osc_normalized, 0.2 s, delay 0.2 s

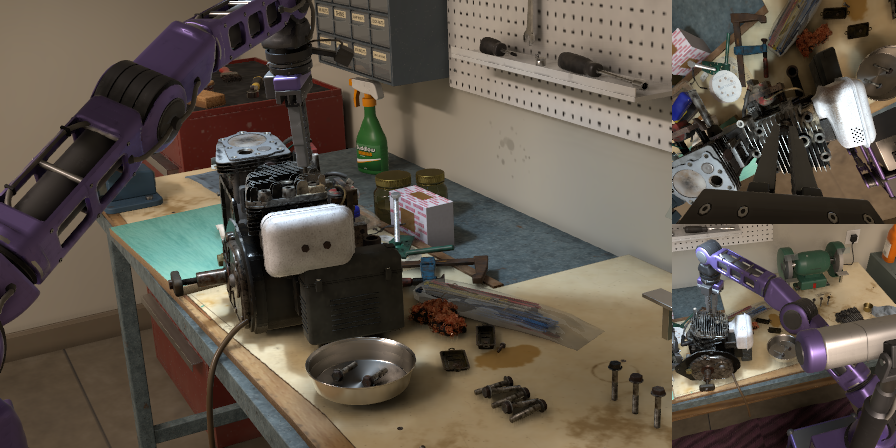R 585 392 260, 9 7 -99, -58 -81 -11, 12. Camera 34 -1009 663, 37 87 -32, 91 -41 -7

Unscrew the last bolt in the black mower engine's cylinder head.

[-0.002, 0.001, 0.001, -0.034, -0.017, 0.339, 1.00]
